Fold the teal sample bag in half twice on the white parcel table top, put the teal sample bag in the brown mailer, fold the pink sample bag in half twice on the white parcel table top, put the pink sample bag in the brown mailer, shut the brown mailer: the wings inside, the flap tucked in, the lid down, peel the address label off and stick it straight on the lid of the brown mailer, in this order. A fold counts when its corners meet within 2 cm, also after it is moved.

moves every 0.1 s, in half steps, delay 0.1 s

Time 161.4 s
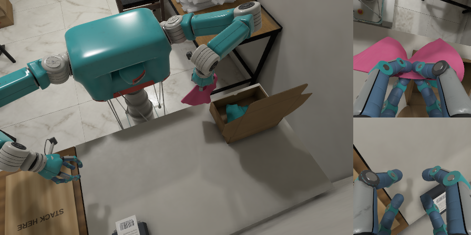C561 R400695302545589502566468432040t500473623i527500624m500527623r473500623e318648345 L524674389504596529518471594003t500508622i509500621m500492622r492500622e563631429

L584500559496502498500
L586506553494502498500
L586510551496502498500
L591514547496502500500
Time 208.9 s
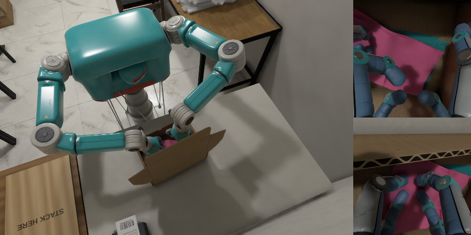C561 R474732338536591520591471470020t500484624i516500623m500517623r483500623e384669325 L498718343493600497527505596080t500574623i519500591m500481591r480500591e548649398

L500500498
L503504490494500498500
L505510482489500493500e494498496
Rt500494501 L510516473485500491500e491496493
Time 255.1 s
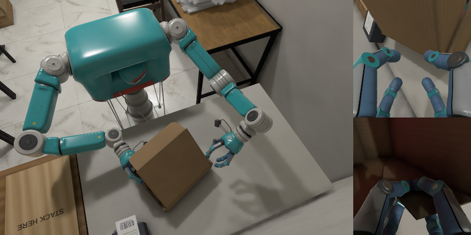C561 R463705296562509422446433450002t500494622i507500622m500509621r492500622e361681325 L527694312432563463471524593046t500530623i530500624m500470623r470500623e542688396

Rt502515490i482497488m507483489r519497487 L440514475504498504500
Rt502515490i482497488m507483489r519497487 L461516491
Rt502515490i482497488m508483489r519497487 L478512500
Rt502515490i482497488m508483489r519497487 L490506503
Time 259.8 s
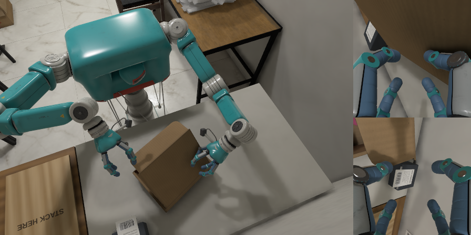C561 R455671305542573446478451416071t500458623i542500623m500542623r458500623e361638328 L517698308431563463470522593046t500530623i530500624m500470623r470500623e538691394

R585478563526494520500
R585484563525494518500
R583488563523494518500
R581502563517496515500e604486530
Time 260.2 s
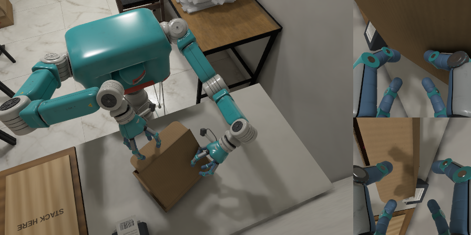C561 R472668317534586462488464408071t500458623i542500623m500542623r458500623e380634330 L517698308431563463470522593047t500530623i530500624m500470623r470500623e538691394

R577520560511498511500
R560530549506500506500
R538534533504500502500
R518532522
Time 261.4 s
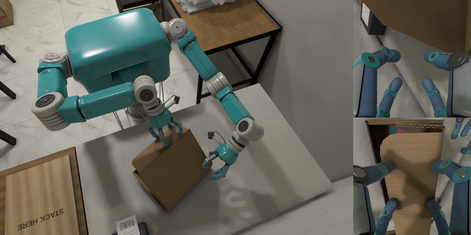C561 R487681332527591470491471405071t500458623i542500623m500542623r458500623e402638335 L530702304444567452473540588047t500530623i530500624m500470623r470500623e541690395

L539580487488502479500
L513580493493500487500
L492570497
R498498502r499500500 L486546503
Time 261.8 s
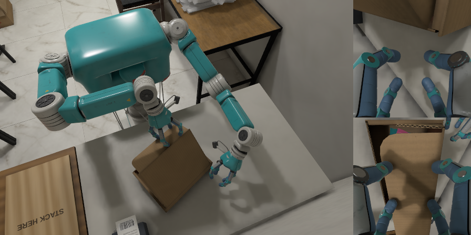C561 R487681332527591470492471405071t500458623i542500623m500542623r458500623e402638335 L537719301453571447480550584047t500530623i530500624m500470623r470500623e541694397

L489516507
L493498508
L496496506
Rr499500500
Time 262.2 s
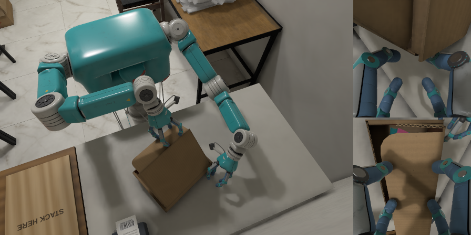C561 R487682332527591470492471405071t500458623i543500623m500542623r457500623e402638335 L535724302453571447480550584047t500530623i530500624m500470623r470500623e540699399

hold
L500496500
L506486496
L513472493
L512446497502500502500
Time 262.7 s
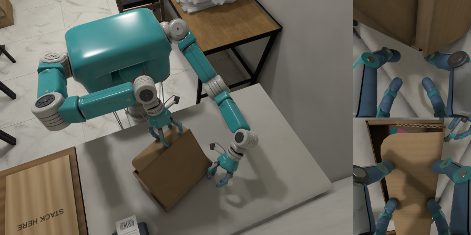C561 R487682332527591470492471405071t500458623i543500623m500542623r457500623e402638335 L536722301453571447480550584047t500530623i530500624m500470623r470500623e540698398

L504418506504500504500
Rr499500499 L479410514507498513500
L452418518512498525500
L440434521518498529500
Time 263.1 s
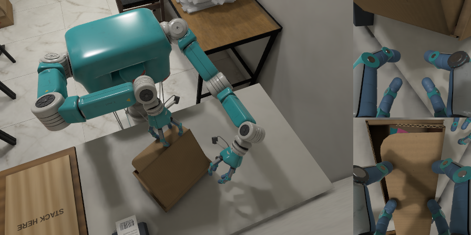C561 R487681332527591470492471405071t500458623i543500623m500542623r457500623e402638335 L534706303448569450476545586047t500530623i530500624m500470623r470500623e541691396

L436446523520500530500
L444468524518500526500
L458490525517500519500
Rr500500501 L474502522511500511500
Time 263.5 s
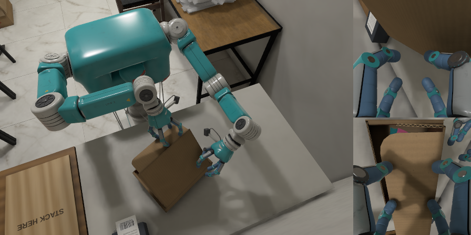C561 R487682332528591470492471405071t500458623i543500623m500542623r457500622e402638335 L521697308435564459468526591047t500530623i530500624m500470623r470500623e539691395

L485508515504500504500
L489508509
L493506508
Lt500502501
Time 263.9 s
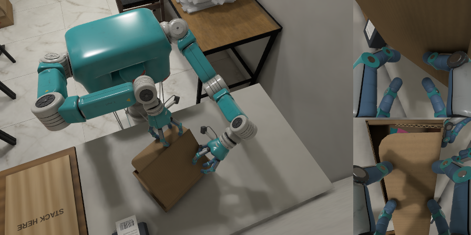C561 R487682332527591470492471405071t500458623i543500623m500542623r456500623e402638335 L518698311433562461467522592044t500527622i530500624m500470623r470500623e539695396

Rr501500500 L496502502500500500500t500503502
L498502502t500504502
Lt500505502
Rr501500500
L498502502t500506502
Rr501500500 L498504504t500506502
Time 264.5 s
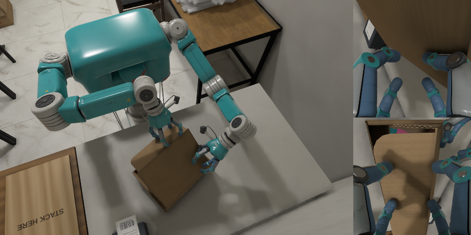C561 R487682332527591470492471405071t500458623i543500623m500542623r457500623e402638335 L518699311432562461467522592044t500527623i530500624m500470623r470500623e539696396

L496506504t500506501
L496506506t500506501
L496506506t500506501
L496506504
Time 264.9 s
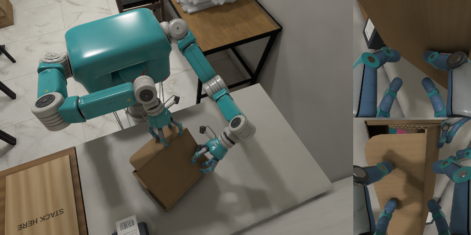C561 R487682332527591470492471405071t500458623i543500623m500542623r457500623e402638335 L517699311432562461467522592046t500529623i530500624m500470623r470500623e539697397

hold
hold
R494502502502498502500
R490510503502496502500
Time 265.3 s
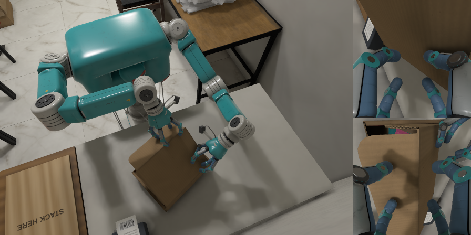C561 R487682332528591470492471405071t500458623i543500623m500542623r457500623e402638335 L517700312432562461467522592046t500530623i530500624m500470623r470500623e539697397

R490518503502496502500
R492526503504496502500 L500502502t500505501
R496532502502498502500r499500500
R498532502 L506496496498500498500t500503501
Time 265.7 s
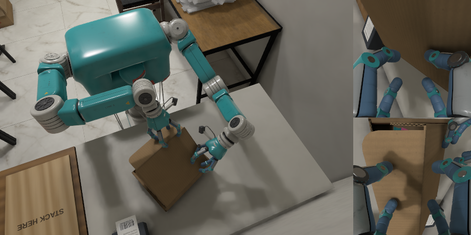C561 R485686333527593473495473404071t500458623i543500623m500542623r458500623e400641333 L517700312432562461467522592048t500531624i530500624m500470623r470500623e539697397

R498520502r498500500e500504498 L529486484489498487500
R500510502 L555484470480496476500t500498499
Rr498500500 L570514471476498470500t500496499
L574548478479500466500t500496499
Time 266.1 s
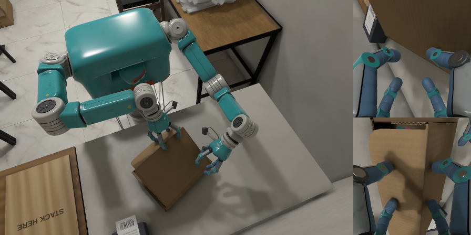C561 R485691333526593473495473404071t500458623i543500623m500542623r458500623e400642333 L525699307441566453469535588049t500533624i530500624m500470623r470500623e541693397

L560572483484502471500
L537580487488502479500
Rr499500501 L511580493493500487500
L492570497
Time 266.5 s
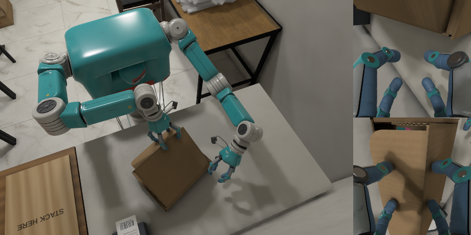C561 R485691333526593473495473404071t500458623i543500623m500542623r457500623e400642333 L536713303453570447477549584047t500530623i530500624m500470623r470500623e542696399

L486540505
L489510509
hold
hold
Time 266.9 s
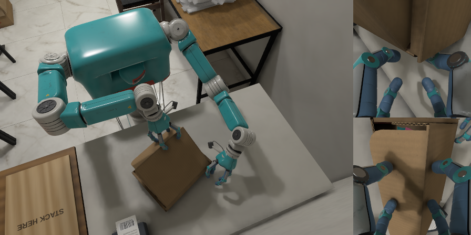C561 R485691333526593473495473404071t500458623i543500623m500542623r457500623e400642333 L535724304454571446478550584046t500530623i530500624m500470623r470500623e540702401

L498498502
hold
hold
R500504500
R502512498498500498500r501500500
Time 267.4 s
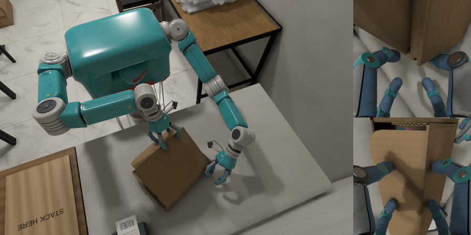C561 R485691333526593473495473404071t500458623i543500623m500542623r457500623e400643332 L534724304454571446478550584046t500530623i530500624m500470623r470500623e540702401

R502520498496500496500
R504526498494498494500
R506530496494498494500
R504532496496500496500
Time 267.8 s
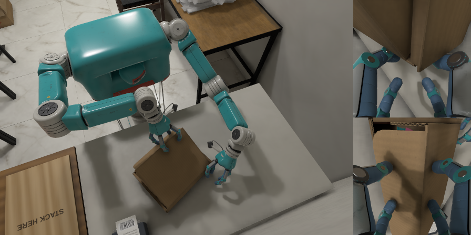C561 R486696332529591470495471405072t500458623i543500623m500543623r456500623e400645332 L534724304454571446478550584046t500530623i530500624m500470623r470500623e540702401

R502532498494500496500
R502530500492500493500r503500500
R502524500494500494500
R500518500496498494500i499500500r504500500
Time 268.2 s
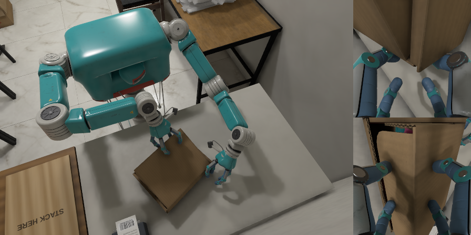C561 R486703332533588466493467406073t500457623i544500623m500543623r455500623e399649331 L534724304454571446478550584046t500529623i530500624m500470623r470500623e540702401

Rt500500501
Ri498500500r505500500
R502500500m500498501
Rr506500499 Lt500501500
hold
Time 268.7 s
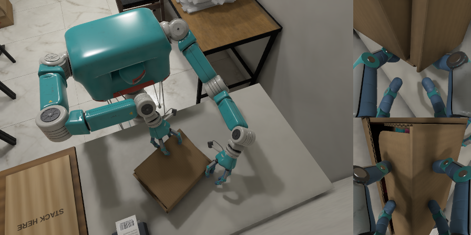C561 R486704332534587466493466406073t500457624i544500623m500544623r455500624e399650330 L534724304454571446478550584046t500529623i530500624m500470623r470500623e540702401

R504504498
R504508496r506500499
R500514500498500500500m500497500
R496520506t500501499i498500499
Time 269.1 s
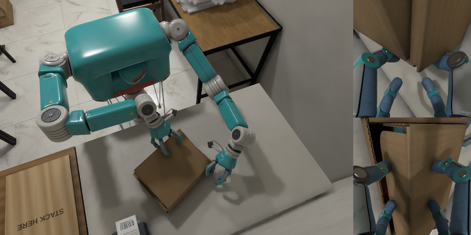C561 R486705331534587466493466406074t500457624i543500623m500544624r456500623e399651330 L534724304454571446478550584046t500529623i530500624m500470623r470500623e540702401

R491522511502500502500
R491518511508500507500i497500500
R491512509517502517500m500496499r505500500e514500505 Lt500501500e500502498
R496508506526500526500e523498512
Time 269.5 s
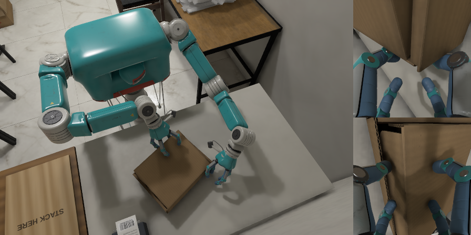C561 R485710333531590468494469405074t500457623i543500623m500544624r458500623e400652330 L534724304454571446478550584046t500530623i530500624m500470623r470500623e540702401

R498508504530500528500m500495499r501500500
R498508504530500528500r497500500
R498514504526500526500 Lt500499500
R500518502522500522500r497500501
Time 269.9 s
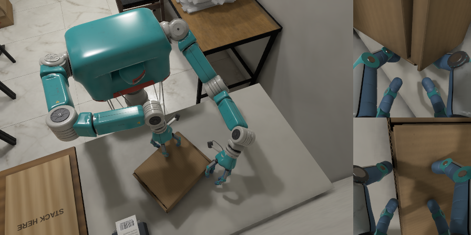C561 R484712334511599489499489401071t500458623i542500623m500542623r460500623e407655333 L534724304454571446478550584047t500531623i530500624m500470623r470500623e540702401

R498516502513500513500m500499500
R498512502506500504500r499500500
hold
Ri499500500m500501500
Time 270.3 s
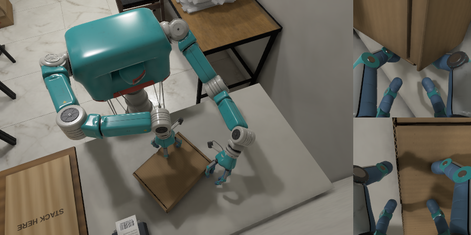C561 R483715335503600498499498400070t500458623i542500623m500541623r458500623e410657334 L534724304454571446478550584046t500530623i530500624m500470623r470500623e540702401

R500500502
hold
R498498502t500504500i495500500m500496500r504500500 L504494502t500504500i504500499m500496500r496500500
R496484502t500512500i488500500m500488500r512500500 L519484514t500505500i505500499m500495500r495500500
R492466499i488500500r512500500 L536472527i504500500
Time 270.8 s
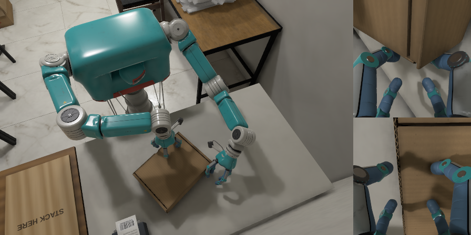C561 R483715335503600498499498400066t500460623i539500623m500540623r459500623e410657334 L535723304454571446478550584050t500532623i531500623m500469623r469500623e540702401

R486444497496502500500t500511500i488500500m500489500r512500500 L549458540
R479436490490506495500t500511500i489500500m500489500r512500500 L546448548502498500500
R468444469479514488500t500504499i494500498m500495499r506500498 L513442543502496498500
R456462446467520481500t500513495i480500492m500480492r520500492 L471440534504494496500
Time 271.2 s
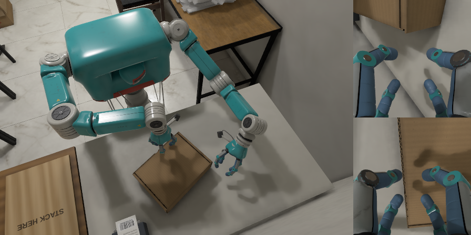C561 R479703331506599489494490401036t500475623i524500623m500525623r475500623e403650332 L544712314456571446477549584056t500535623i534500623m500465623r465500623e548701408

R448474428456526476500t500502500i498500500m500498500r502500500e422462478 L436440525506492496500
R442482417450532472500t500509497i487500495m500487495r513500495e423468482 L416440521506490496500
R443484413448534470500t500497503i506500504m500505504r495500504e427484484 L408438521506488496500
R443486413448532472500t500503499i494500498m500495498r506500498 L408438519506488496500
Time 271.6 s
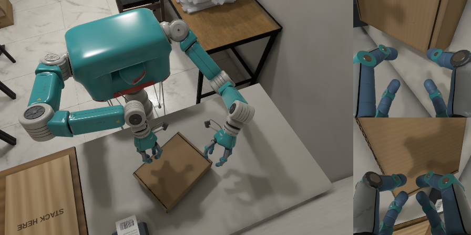C561 R468699315518588457471463412019t500482620i514500619m500515619r485500619e390644328 L530702318461575446473546584056t500535623i534500623m500465623r465500623e548702408

R445494415448530472500t500511495i485500492m500485492r515500492 L414446517504490496500
R449504416450526474500t500497501i506500502m500505502r495500502 L427452514504492496500
R454524420458520479500m500510505 L445462512504494498500
R458542422461514483500t500491504r487500506e473548488 L463474509502496498500
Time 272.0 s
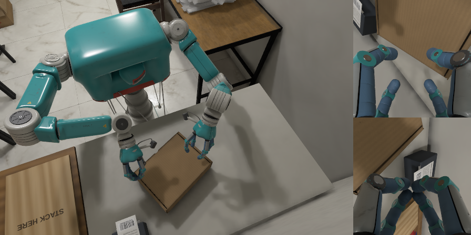C561 R455700293520559422443442442021t500482621i515500621m500516621r485500621e376649325 L512690322468578447468544584056t500535623i534500623m500465623r465500623e543698401

R464562425465508487500e479564490 L479486506502498500500
R467570433469502491500e471598492
R474564446476500496500e468606495
R479542460482500497500e474582502
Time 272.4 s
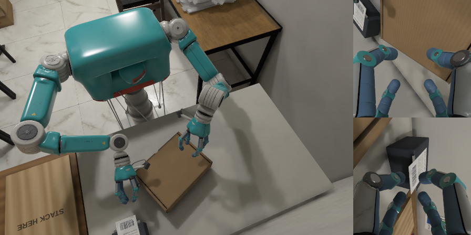C561 R448714277520538410437435458030t500478623i521500623m500521623r479500623e370667323 L509689322469579447467543584056t500535623i534500623m500465623r465500623e542697400

R489522483e484548503 L500496502
Re494516502 L500494502
R500496500498500500500
hold
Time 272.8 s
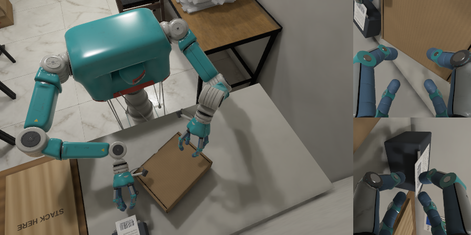C561 R447717275521534408437433461030t500478623i521500623m500521623r479500623e368673324 L509688322469579447467543584056t500535623i534500623m500465623r465500623e542697400

hold
R489498481500490500500
R481500462500480500500
R485500459500484500500e474486500
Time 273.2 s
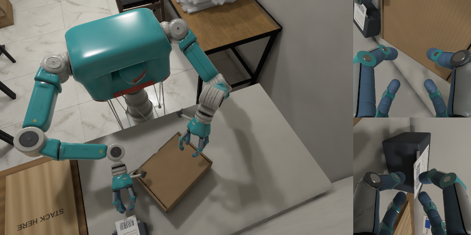C561 R445718271527534410440433456030t500478623i521500623m500521623r479500623e363673324 L509688322469579447467543584056t500535623i534500623m500465623r465500623e542697400

R499498464500492500500 Le506496502
R508496473
R505498482
R503496492
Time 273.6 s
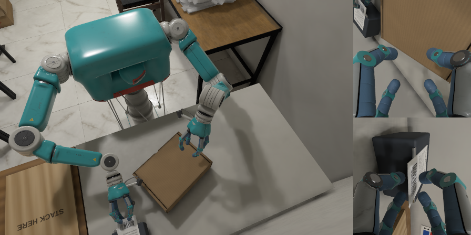C561 R446718265531534411441433454030t500478623i521500623m500521623r479500623e363671324 L509688322469579447467543584056t500535623i534500623m500465623r465500623e543696400

hold
R500496502
hold
Rt500504500i497500500m500496500r504500500
Ri496500500m500495500r505500500
Rt500504500i496500500m500495500r505500500
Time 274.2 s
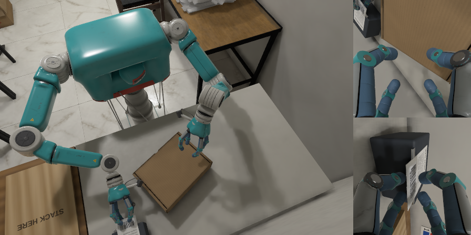C561 R446718264530534411441433454026t500480623i520500623m500520623r480500623e364671324 L509688322469579447467543584056t500535623i534500623m500465623r465500623e543697400

Rt500504500i496500500m500495500r505500500
Rt500504500i496500500m500495500r505500500
Rt500504500i496500500m500495500r505500500
Rt500504500i495500500m500494500r506500500
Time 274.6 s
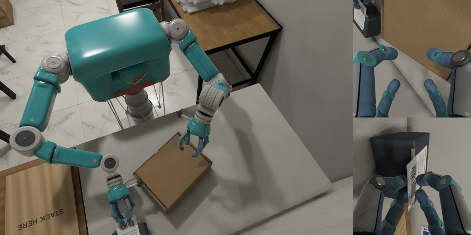C561 R446718264530534411441433454014t500486623i515500623m500513623r486500623e364671324 L509688322469579447467543584056t500535623i534500623m500465623r465500623e543697400

Rt500504500i495500500m500494500r506500500
Rt500504500i495500500m500494499r506500499
Rt500504500i495500500m500494499r506500499
Rt500505500i495500500m500499499r506500499
